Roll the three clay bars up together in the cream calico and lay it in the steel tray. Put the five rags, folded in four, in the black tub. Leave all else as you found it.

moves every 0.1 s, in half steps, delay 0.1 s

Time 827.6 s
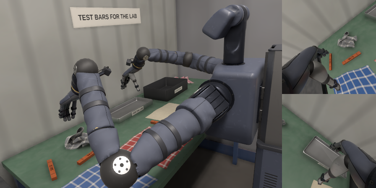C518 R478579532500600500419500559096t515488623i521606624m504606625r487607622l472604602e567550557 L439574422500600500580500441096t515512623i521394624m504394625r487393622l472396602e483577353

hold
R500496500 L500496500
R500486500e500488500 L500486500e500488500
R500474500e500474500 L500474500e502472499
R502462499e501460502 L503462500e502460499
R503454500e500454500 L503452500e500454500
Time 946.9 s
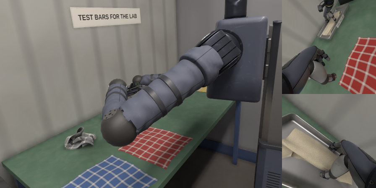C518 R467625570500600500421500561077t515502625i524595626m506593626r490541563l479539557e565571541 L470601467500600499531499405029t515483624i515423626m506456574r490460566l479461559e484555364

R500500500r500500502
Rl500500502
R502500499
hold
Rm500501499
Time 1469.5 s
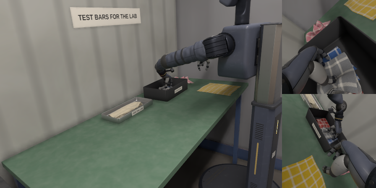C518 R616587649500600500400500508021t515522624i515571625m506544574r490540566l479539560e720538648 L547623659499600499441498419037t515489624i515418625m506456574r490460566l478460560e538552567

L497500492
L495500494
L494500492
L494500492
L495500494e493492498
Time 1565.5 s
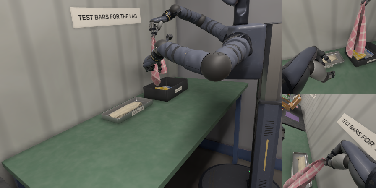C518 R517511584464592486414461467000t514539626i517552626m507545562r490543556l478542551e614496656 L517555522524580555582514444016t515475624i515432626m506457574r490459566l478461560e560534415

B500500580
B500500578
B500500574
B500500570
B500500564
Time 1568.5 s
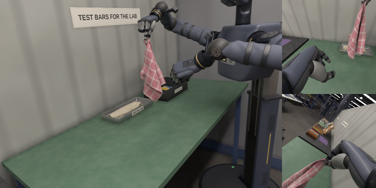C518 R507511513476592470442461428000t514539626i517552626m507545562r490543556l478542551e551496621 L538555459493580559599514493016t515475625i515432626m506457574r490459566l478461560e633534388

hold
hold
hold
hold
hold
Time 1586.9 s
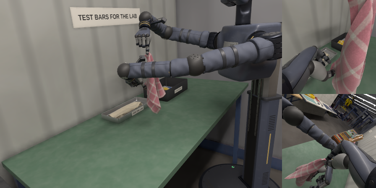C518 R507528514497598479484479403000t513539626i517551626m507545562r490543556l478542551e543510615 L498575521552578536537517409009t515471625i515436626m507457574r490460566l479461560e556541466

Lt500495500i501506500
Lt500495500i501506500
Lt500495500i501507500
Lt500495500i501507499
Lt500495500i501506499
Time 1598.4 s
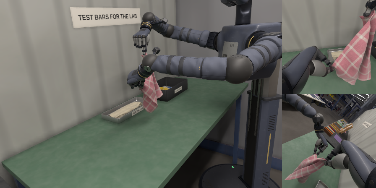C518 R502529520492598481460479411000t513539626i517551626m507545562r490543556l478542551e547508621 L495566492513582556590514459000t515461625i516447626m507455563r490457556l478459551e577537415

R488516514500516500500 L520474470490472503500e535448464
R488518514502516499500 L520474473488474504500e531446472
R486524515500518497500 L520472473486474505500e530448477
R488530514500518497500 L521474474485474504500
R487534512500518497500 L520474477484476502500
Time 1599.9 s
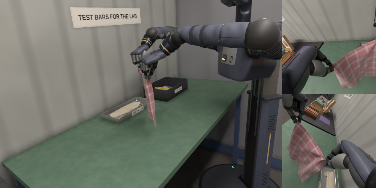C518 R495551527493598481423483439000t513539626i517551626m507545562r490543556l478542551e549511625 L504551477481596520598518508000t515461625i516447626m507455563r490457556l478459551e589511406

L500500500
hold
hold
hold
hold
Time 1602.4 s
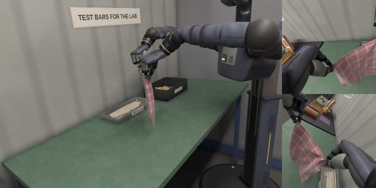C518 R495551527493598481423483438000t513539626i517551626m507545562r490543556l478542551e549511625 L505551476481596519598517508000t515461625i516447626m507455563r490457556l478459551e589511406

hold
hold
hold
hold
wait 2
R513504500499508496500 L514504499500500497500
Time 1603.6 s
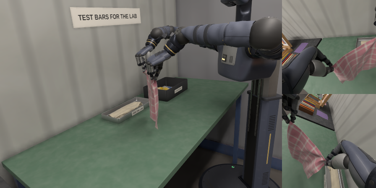C518 R502553527498598482414489450000t513539626i517551626m507545562r490543556l478542551e549510626 L512553476488597520599511507000t515461625i516447626m507455563r490457556l478459551e593511404

R534518502502506493500 L533518500501500494500
R531516502502502496500 L530518500499500496500
R530516500502500496500 L528516501499500496500
R528516501502500496500 L528516501
R526518501 L526516501500500497500
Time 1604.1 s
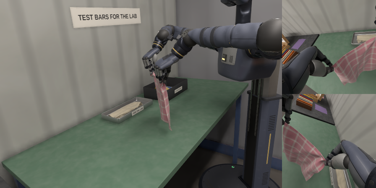C518 R512558527502599484411494455000t513539626i517551626m507545562r490543556l478542551e550509626 L522558476493598520600506507000t515461625i516447626m507455563r490457556l478459551e596512401

R523518500500500497500 L523516500
R516518501 L516518501500500497500
R510518500 L508518501
R502518499 L503520500
R496518498 L497520500
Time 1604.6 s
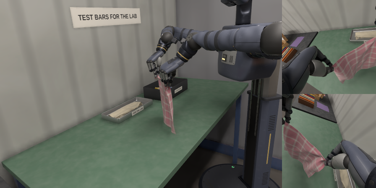C518 R517563528504599484411496456000t513539626i517551626m507545562r490543556l478542551e550511627 L527563476495598521600504507000t515461625i516447626m507455563r490457556l478459551e598514399

R490520497 L490520497
R486520498 L486520498
R483520498 L483520498
R482522496 L480520497e491504504
R479524496 L479524496e491504504
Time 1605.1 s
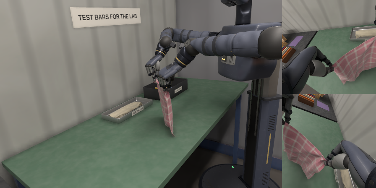C518 R514568527504599484411497455000t513539626i517551626m507545562r490543556l478542551e548514626 L524568476495598520600503507000t515461625i516447626m507455563r490457556l478459551e596517400

R478524497 L478524494
R478524497e494506492 L476524495
R475524496 L474526495
R471526494 L474526495
R471528494 L472526493
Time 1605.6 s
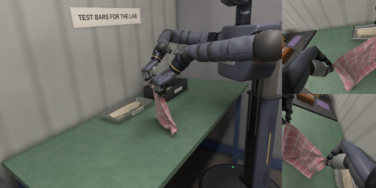C518 R508575526504599484411497455000t513539626i517551626m507545562r490543556l478542551e546516623 L518575475496598521600503506000t515461625i516447626m507455563r490457556l478459551e593520401

R472528496 L471526494
R474526495 L472528496
R472528493 L474528495
R472530493 L474530495
R472532496500500503500 L471530494500500503500
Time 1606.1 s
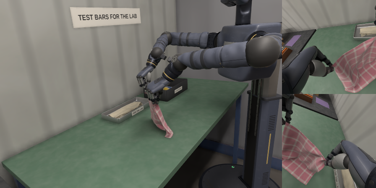C518 R500583524504599484411497455000t513539626i517551626m507545562r490543556l478542551e543521619 L510582473496598521600503506000t515461625i516447626m507455563r490457556l478459551e589523404

R471532494 L470532493e484510512
R469532496500500503500e492514486 L471532494500500503500
R471530494e491508482 L471530494501500504500
R474528495498500504500 L474530495
R478526497 L479528496500500503500
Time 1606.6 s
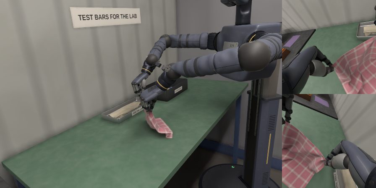C518 R492591523503599484411495455000t513539626i517551626m507545562r490543556l478542551e541525615 L502591472493598521600505506000t515461625i516447626m507455563r490457556l478459551e585527407

R482520496 L480518497
R486516498498500501500 L486516498
R493510500
L499502498
hold
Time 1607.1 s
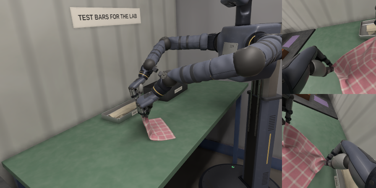C518 R487597522501598483411493455000t513539626i517551626m507545562r490543556l478542551e540528613 L497596471492598520600506506000t515461625i516447626m507455563r490457556l478459551e583530409

hold
hold
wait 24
R508506501500502503500 L510508500500500503500
R517514502498504504500 L521516502498500507500
R524520502498504507500 L528520501499500508500
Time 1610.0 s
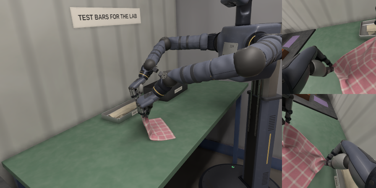C518 R488597522500598483411492456000t513539626i517551626m507545562r490543556l478542551e540529613 L498597471492598520600507506000t515461625i516447626m507455563r490457556l478459551e583531408

R528522501496504508500 L531520502499500508500
R530524503496502508500 L532524503499500508500
R528522504496502508500 L532522503499500508500
R528520504498502507500 L532520503498500507500e517514490
R528520504496500505500 L530520503498500507500
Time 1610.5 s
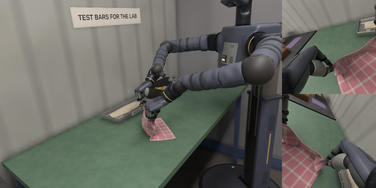C518 R495603523493598480410485459000t513539626i517551626m507545562r490543556l478542551e542536617 L506603471484597519599515506000t515461625i516447626m507455563r490457556l478459551e589537404

R528518504496500505500 L528520504499500506500
R530518503496500505500 L528518504499500506500
R527516502496500505500 L527516502499500506500
R526516505499500506500 L527516502501500504500
R527516502499500506500 L525516504501500504500
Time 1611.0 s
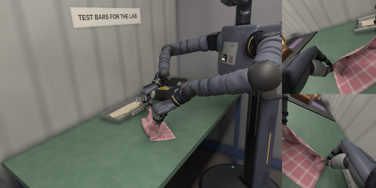C518 R502608524488596477411479460000t513539626i517551626m507545562r490543556l478542551e545543621 L513608472478596517598521506000t515461625i516447626m507455563r490457556l478459551e593542402

R524518502498500504500e508516507 L525516504499500506500
R522518503498500504500e508516507 L522518503499500506500
R521518504498500504500e509518508 L521518504499500506500
R521518504496500505500e510520507 L520518503499500506500
R519518506496500505500 L518516504499500506500
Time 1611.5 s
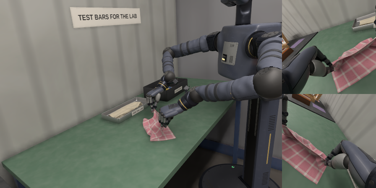C518 R509612524484595475412474460000t513539626i517551625m507545562r490543556l478542551e548548623 L520612473474595517596526506000t515461625i516447626m507455563r490457556l478459551e597547401

R518516504498500504500 L518516504501500504500
R517516502498500504500 L518518504501500504500
R517516502498500504500 L517518502501500504500
R515518504 L515518504500500503500
R512520503500500503500 L514518502500500503500
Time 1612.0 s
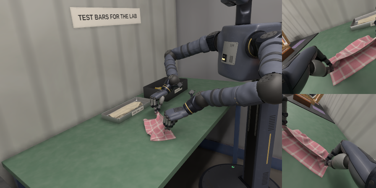C518 R513617525480594473413470460000t513539626i517551625m507545562r490543556l478542551e550553625 L524617474469594517595530506000t515461625i516447626m507455563r490457556l478459551e600552400

R512520503 L512520503500500503500
R512520503500500503500 L512520503e500508503
R511520502 L512520503
R508518501 L508516501500500503500
R507512500 L507514500
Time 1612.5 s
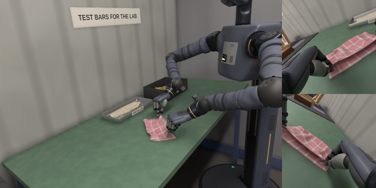C518 R517622526478594473414468461000t513539626i517551625m507545562r490543556l478542551e552558625 L528622475467593517595532506000t515461625i516447626m507455563r490457556l478459551e601555401

R506506501 L503508500
hold
L500500500
hold
hold
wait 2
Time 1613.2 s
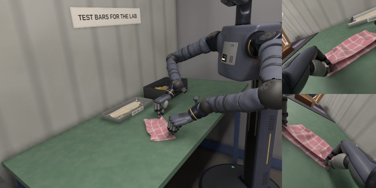C518 R518624526478594473414468461000t513539626i517551625m507545562r490543556l478542551e553559625 L528624475467593517594533506000t515461625i516447626m507455563r490457556l478459551e602557401

hold
R500500500498500501500
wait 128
R504500502502500499500t502517494i502486494 L503500500500502497500t501486495i502514495
R508500504502500496500t503518494i503485494 L504500499499504496500t501485495
R512500506502500493500 L506500498499504496500
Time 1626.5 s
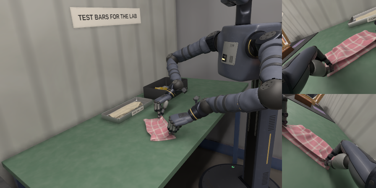C518 R518624526477593473414468461000t513539626i517551626m507545562r490543556l478542551e553559625 L529624475467593517595532505000t515461625i516447626m507455563r490457556l478459551e602556401

R514500505502500493500 L509500498500504493500
R512500503504500495500i495488495e494490499 L507500500500504493500
R511500504504500495500t504509497e493488498 L506500501498504494500
R508502504504500492500t505501499i495497498m500499503r500499502l500499501 L506500501497502492500t501491496i501507497m500501503r500501502l500500501
R505502504504500492500t508488502i498508501m500499504r500499504l500499503 L504500499497500490500t500503498i499494500m500502507r500501504l500501503
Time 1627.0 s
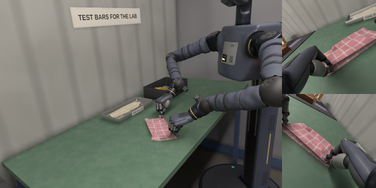C518 R521624527483595475412473460000t507548623i519548625m506546562r490543556l478542551e552557626 L531624475473595517596527502000t515462625i516448626m507455563r490457556l478459551e602554400

R502500503505500494500t507483502i498514501m500498510r500498508l501497506 L503500498497500490500t500511499i499485500m500501507r500503507l500501505
R501500502507500492500t510479502i497519501m500500506l501498507 L502502499497500490500t500513500i499485500m500499505r500502507l500501504
R503500498508500491500t506485500i496521499m500500506r500499505 L502500503497500490500m500499504r500501505
R503500498508500491500t502493500i498510500m500500502l500500502 L502500503497500490500t500504500i500497499l500500502
R503500498508500491500t500499500i500503500m500500502 L501500502497498490500r500500502
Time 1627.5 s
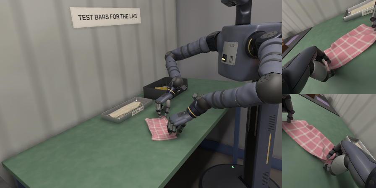C518 R523625528490597480411482459013t516527624i515565625m506544572r490540565l479539559e550554624 L532625475482597515598518501014t515473624i515433626m507456571r490460564l478460556e599551401

R502500499507502492500m500500502r500500501 L501500502494498489500m500500501
R503500500507502492500i500498500 L502500503496500491500m500501501l501500501
R503500500508500494500 L503500500496500491500l501501502
R503500500506500495500 L504502499498500491500l500501501
R504502499505500494500t499501500 L506500501500500493500l500501501
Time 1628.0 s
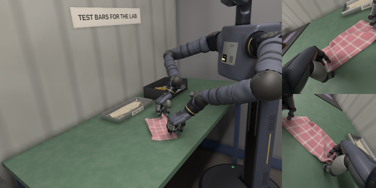C518 R524625528497599487409492459015t516526624i515568625m507544574r490540566l479539559e548552621 L533625475491599511600509501015t515474624i516433625m507456574r490460566l479460559e596549402

R507500502504500495500 L506500501498500494500
R508500504505500496500 L508500501496500495500
R510500507 L513502500498500494500e496492501
R513500508502500496500 L516500498499500496500e500490497
R514502509502500496500 L518500497499500496500
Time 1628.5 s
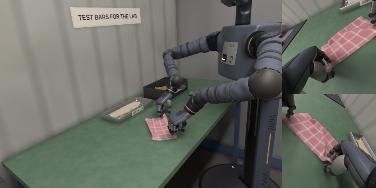C518 R525625529501600491409497458014t515526624i515567625m507544575r490540566l479539559e547551620 L535625475497600510600503501014t515474624i516433625m507457574r490460566l478461560e594547402

R514502509503500498500 L516500495
R513502510 L514500495499500498500
R509500508502500499500 L512500496
R508494507 L509496496
R508488507 L508488494
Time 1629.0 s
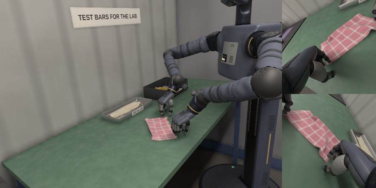C518 R529625531503600493409500459014t515526624i515567625m507544575r490540566l479539559e548550622 L539625474499600509600500501014t515474624i516433625m507457574r490460566l478461560e596547401

R505480506e499482508 L506480495
R503476508 L508474497
R504474505 L505474496
R502474503t500496500i500504500 L503476498t500506500i499494500
R500476503500498500500 L502480499499504498500t500510500i499490500
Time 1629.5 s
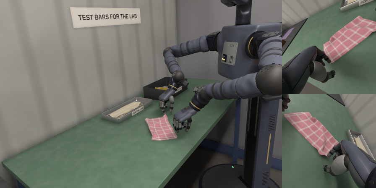C518 R530620533503600493409500459014t515526624i515567625m507544575r490540566l479539559e548547624 L541620472499600509600501501014t515474624i516433625m507457574r490460566l478461560e598544399

R497478502500496500500 L498482497499506498500
R491478504502492499500 L494482495500510500500
R488478507502488499500 L491482494500514500500
R486478508500484500500 L488484491498520501500e505472494
R483478510501482502500 L486484491497524500500
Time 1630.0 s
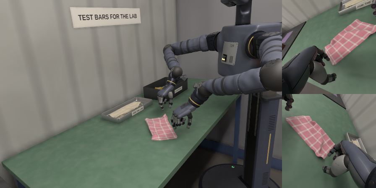C518 R529614534504600494412500453020t515523624i515571625m507544575r490540566l479539559e549542627 L540615471500600508600500494029t515484624i515423625m507457574r490460566l478461560e600540398

R478478511501478502500 L484484489497528500500
R477478512501476502500 L483484488497530500500
R477478512501474502500e507464512 L481484484498532501500
R475478514503474500500 L479484486498534501500
R476478515503472500500 L479486486498536501500
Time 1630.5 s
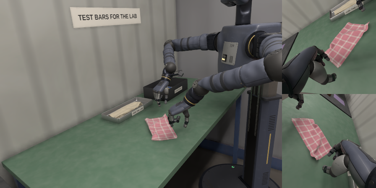C518 R523608537503600496423500436020t515523624i515571625m507544575r490540566l479539559e551534631 L536611468502600505595500468029t515484624i515423625m507457574r490460566l478461560e601532396

R475480516501472502500 L479486486497538500500
R474480515501472502500 L478486484496538501500
R474482515501472502500 L478486484497536502500e492484506
R474482515501472502500e500468497 L481488484498536501500
R475482514502474503500 L482490486498534501500
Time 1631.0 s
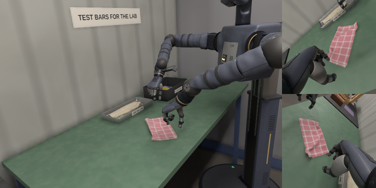C518 R516603542503600498442500418020t515523624i515571625m507544575r490540566l479539559e552525633 L530607464502600502578500438029t515484624i515423625m507457574r490460566l478461560e599523398

R477482512501474504500 L480488487500532503500
R480488513501476502500 L486492488500530503500
R480486513501480502500 L487490490500528503500
R484488509501482502500 L488492491498524501500
R488490507500486500500 L490494493498520501500
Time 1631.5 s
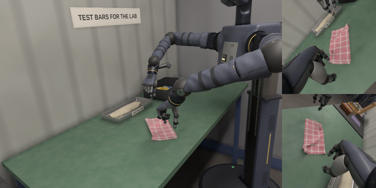C518 R510599545501600500462500408020t515523624i515571625m507544575r490540566l479539559e553522633 L525604460500600501557500418029t515484624i515423625m507457574r490460566l478461560e598527398

R491492504498488501500 L492496496500514500500
R495496504 L496498498500508500500
R501500502500498500500 L499498498
hold
hold
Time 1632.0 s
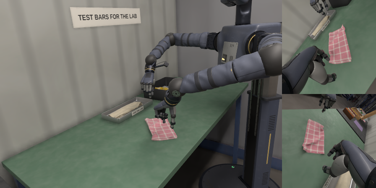C518 R508597546500600500470499405020t515523624i515571625m507544575r490540566l479539559e553523634 L523603459500600500548500412029t515484624i515423625m507457574r490460566l478461560e596529399

R507508490500504500500t500505500i500496500 L498510507500504500500t500501500i500499500
R516518481500506500500t500506500i500495500e490492487 L495522514500510500500
R522526473500508500500t500506500i500495500e486488481 L494532519500516500500
R525528466500510500500t500505500i500495500 L494536522501518502500
R531532462500512500500t500504500i500495500 L493538528501520502500
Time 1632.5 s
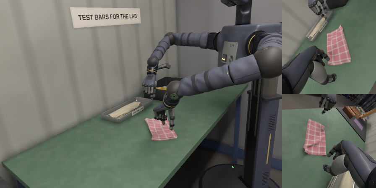C518 R511600543500600500466500406013t515528624i515567626m507544575r490540566l479539559e551522631 L522607461500600500542500409030t515485624i515422625m507457574r490460566l478461560e593531401

R531534462500514500500t500504500i500494500 L490540527501522502500
R532534463500512500500t500504500i500494500 L492540526500522500500
R531536464500512500500t500504500i501494500 L492540526500520500500e472528526
R528534467500512500500t500505500i501494500 L494538525501518502500e472524526
R524532472500510500500t500505500i501494500 L496534521501516502500
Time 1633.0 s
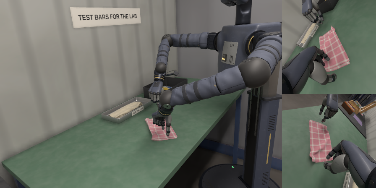C518 R519610533500600500456500410002t515534624i516558626m507544575r490540566l479539559e546526624 L520618469500600501523501403030t515485624i515422625m507457574r490460566l478461560e585540407

R516528478498506501500t500505500i501494500 L496526515500512500500
R510524487498504501500t500505500 L496520508500508500500
R506522495t500501499i500497499 L498514504
R503520498t501507498i501493498m500500498r500500499 L501510502
R503520500t500506498i500496498m500500497r500500497l500501498 L500508500
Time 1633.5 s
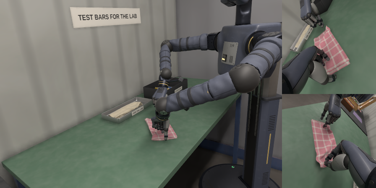C518 R523617528500600499451500413000t515539625i517551625m507544575r490540566l479539559e544535622 L519625472500600502513502401030t515485624i515422625m507457574r490460566l478461560e581545412

R501518502m500500497 L500506500
R501518502i501495499m500500497r500500497l501501498 L500506500
R501516502m500500497r500501498l501501498 L500506500
R501514502r500501498 L500504500
R501512502t501509497i501490496m500500498 L500506500
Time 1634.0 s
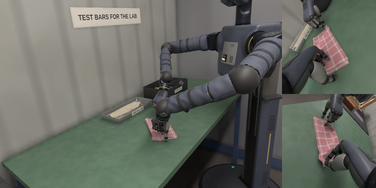C518 R523622528500600499451499413000t515540624i517551626m507544570r490540562l479540556e545538621 L519627472499600502513502401031t515485624i515422625m507457574r490460566l478461560e581546412

R501510502t502512496i502486495m500500497r500501497l500500498 Li501500501
R500508503m500500497l500500498 Lt499495500i500504501
R500506503m500500497r500500497l500500498
R501504502t501513496m500500497r499501497l500501498 L503506500t500495500i500505500
R501504502t502514496l500501498 L501508502t500496500i500506500
